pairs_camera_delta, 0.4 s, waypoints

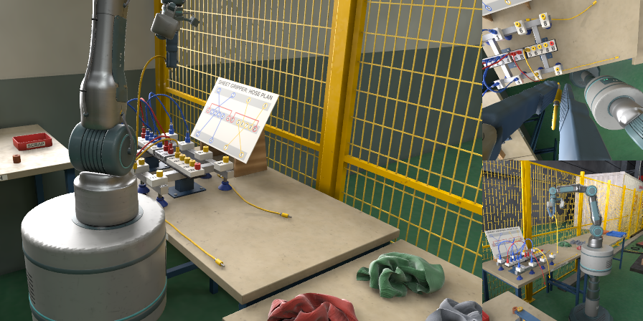R -220 -307 1530, -6 94 33, 11 34 -94, 10. Base. Camera 1599, 4 -94 -34

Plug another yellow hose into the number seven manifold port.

position x=-87 y=-4 z=-19 rotation rx=-8.4 ry=-37.5 rz=-0.4 grip=-10
